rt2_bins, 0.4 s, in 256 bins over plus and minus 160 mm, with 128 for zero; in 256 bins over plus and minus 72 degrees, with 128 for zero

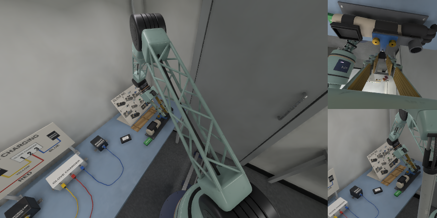R 707 19 173, -50 -49 -71, 70 -72 0, 32. Base. Head -14 44. Camera 59 189 857, 70 -18 -69, -25 -97 0

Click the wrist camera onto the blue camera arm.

0 128 128 118 128 128 128 255 128 128 128 128 128
